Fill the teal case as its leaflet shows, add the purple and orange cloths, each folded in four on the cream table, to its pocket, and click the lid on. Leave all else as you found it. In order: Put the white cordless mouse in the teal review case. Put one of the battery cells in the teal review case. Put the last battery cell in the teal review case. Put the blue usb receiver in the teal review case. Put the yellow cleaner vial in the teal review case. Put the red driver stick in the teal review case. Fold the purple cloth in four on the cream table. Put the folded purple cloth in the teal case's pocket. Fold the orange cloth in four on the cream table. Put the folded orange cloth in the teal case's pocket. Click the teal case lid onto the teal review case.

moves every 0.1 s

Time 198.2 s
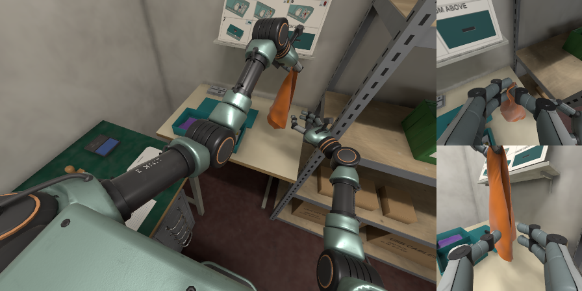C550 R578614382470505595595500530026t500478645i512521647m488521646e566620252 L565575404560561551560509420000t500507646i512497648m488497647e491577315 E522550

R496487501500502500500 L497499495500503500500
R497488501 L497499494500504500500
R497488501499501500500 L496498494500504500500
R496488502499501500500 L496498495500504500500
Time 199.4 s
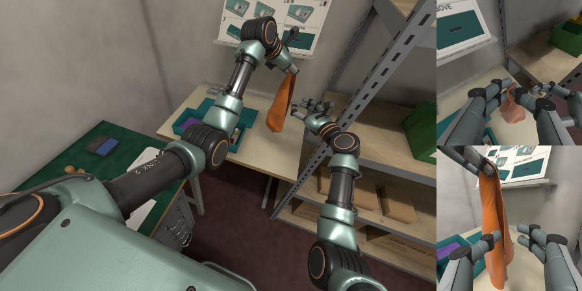C550 R575602385475507597597500525026t500478645i512521647m488521646e562618256 L562575399567561542547508412000t500507646i512497648m488497647e488581316 E522550

hold
L499498498
hold
hold
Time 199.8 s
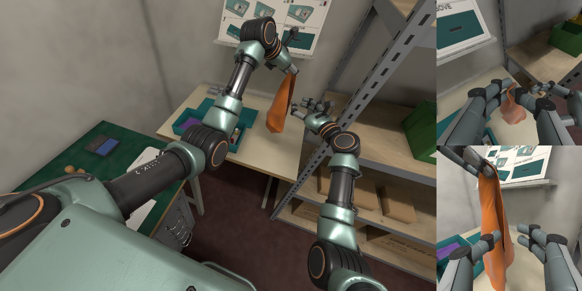C550 R575601385475507597597500525026t500478645i512521647m488521646e562618256 L561575398567561542547508412000t500507646i512497648m488497647e488581316 E522550

hold
hold
hold
hold
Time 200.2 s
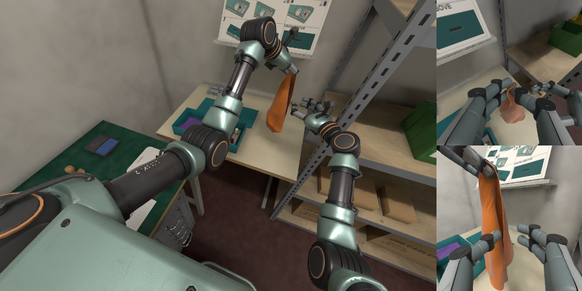C550 R575601385475507597597500525026t500478645i512521647m488521646e562618256 L562575398567561542547508412000t500507646i512497648m488497647e488581316 E522550

hold
hold
hold
hold
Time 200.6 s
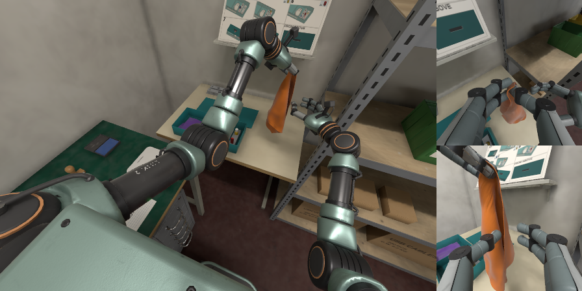C550 R575601385475507597597500525026t500478645i512521647m488521646e562618256 L562575398567561542547508412000t500507646i512497648m488497647e488581316 E522550

hold
hold
hold
hold
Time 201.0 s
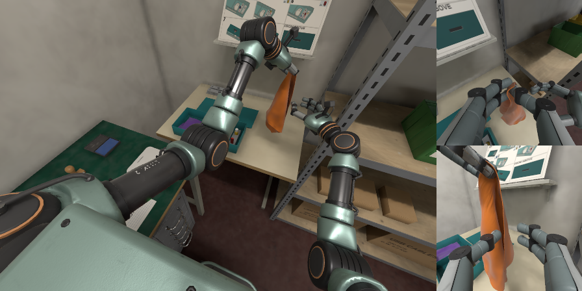C550 R575601385475507597597500525026t500478645i512521647m488521646e562618256 L562575398567561542547508412000t500507646i512497648m488497647e488581316 E522550

hold
hold
hold
hold
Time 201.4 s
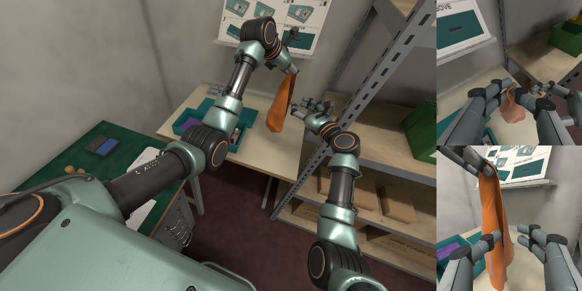C550 R575601385475507597597500525026t500478645i512521647m488521646e562618256 L562575398567561542547508412000t500507646i512497648m488497647e488581316 E522550

hold
hold
hold
hold
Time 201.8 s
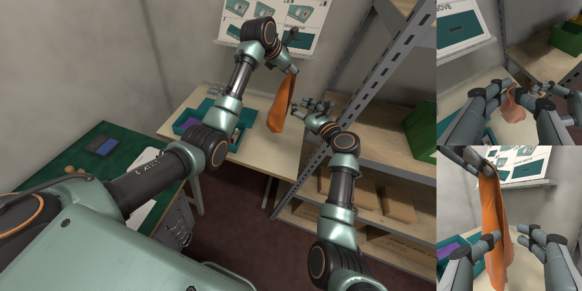C550 R575601385475507597597500525026t500478645i512521647m488521646e562618256 L562575398567561542547508412000t500507646i512497648m488497647e488581316 E522550

hold
hold
hold
hold
R497498504
